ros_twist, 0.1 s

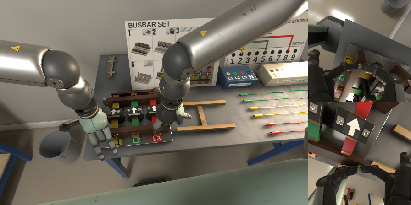R 366 -99 65, 0 1 -100, 43 -90 -1, 7, tips 0 -15 129, 23 95 135, 0 10 130, -23 94 136. L 377 142 64, 0 0 -100, 97 25 0, 7, tips 0 14 128, 23 -95 135, 0 -11 130, -23 -95 135. Base. Head -9 56. Camera 124 -11 592, 55 -9 -83, -16 -99 0

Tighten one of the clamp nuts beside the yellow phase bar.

right_twist: {linear: {x: -0.006, y: 0.000, z: 0.001}, angular: {x: 0.03, y: 0.08, z: -2.25}}
right_gripper: {position: 0.000}
right_thumb: {thumb_x: 0.000, thumb_y: 0.000, thumb_z: 0.000}
right_index: {index_x: 0.000, index_y: -0.016, index_z: 0.004}
right_middle: {middle_x: 0.000, middle_y: 0.000, middle_z: 0.000}
right_ring: {ring_x: 0.000, ring_y: 0.000, ring_z: 0.000}
left_twist: {linear: {x: -0.003, y: 0.003, z: -0.009}, angular: {x: 0.00, y: 0.00, z: -2.25}}
left_gripper: {position: 0.000}
left_thumb: {thumb_x: 0.000, thumb_y: 0.000, thumb_z: 0.000}
left_index: {index_x: 0.000, index_y: 0.017, index_z: 0.004}
left_middle: {middle_x: 0.000, middle_y: 0.000, middle_z: 0.000}
left_ring: {ring_x: 0.000, ring_y: 0.016, ring_z: 0.004}
cmd_vel: {linear: {x: 0.000, y: 0.000}, angular: {z: 0.00}}
head: {pan: 0.00, tilt: 0.00}
